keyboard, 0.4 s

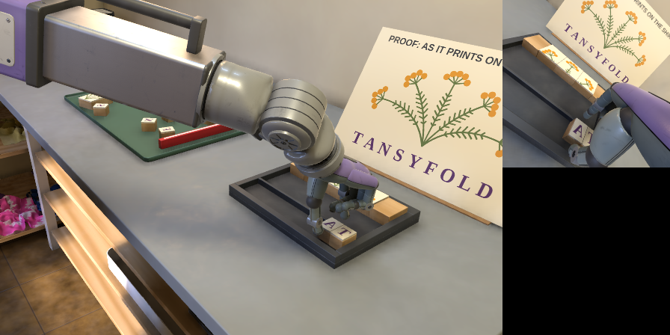R 131 397 605, 1 100 3, 78 -2 63, 26, tips 14 15 122, 16 76 123, 6 36 87, -9 31 78, -18 32 71. Base. Camera 443, 1 46 89, 100 -2 0

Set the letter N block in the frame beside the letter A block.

> a34 r20 w41 q13 x4 thumb 0 3 0
